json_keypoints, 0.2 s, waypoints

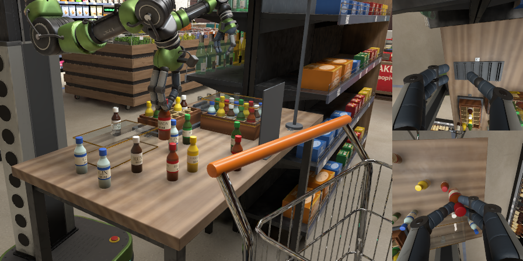R 613 -258 1055, -2 -17 -99, -18 -97 17, 5, tips 0 -12 144, 12 9 146, -12 10 146. L 483 617 1101, -15 5 -99, 93 -34 -16, 32, tips 0 26 145, 12 -24 147, -12 -24 147. Base. Camera 1004 -1033 1283, -35 88 -32, 93 37 3
{"right": {"points": [615.9, -237.6, 1173.4, 615.7, -246.1, 1053.1, 611.2, -269.8, 1057.3], "thumb": [0.0, -12.0, 144.0], "index": [11.5, 9.5, 145.9], "middle": [-11.5, 9.8, 146.2]}, "left": {"points": [500.6, 610.8, 1219.3, 506.8, 608.1, 1096.7, 458.3, 625.9, 1105.0], "thumb": [0.0, 25.6, 145.4], "index": [11.5, -23.8, 146.7], "middle": [-11.5, -24.0, 146.6]}, "base": [0.0, 0.0, 0.000]}

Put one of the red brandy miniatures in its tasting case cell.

{"right": {"points": [587.1, -178.2, 1185.9, 585.9, -188.7, 1065.9, 582.2, -208.1, 1069.4], "thumb": [0.0, 3.0, 137.4], "index": [11.5, -2.9, 140.5], "middle": [-11.5, -4.1, 140.2]}, "left": {"points": [500.5, 611.0, 1219.4, 506.9, 608.2, 1096.7, 458.1, 626.2, 1105.1], "thumb": [0.0, 25.9, 144.9], "index": [11.5, -24.5, 146.6], "middle": [-11.5, -23.6, 146.5]}, "base": [0.0, 0.1, 0.000]}
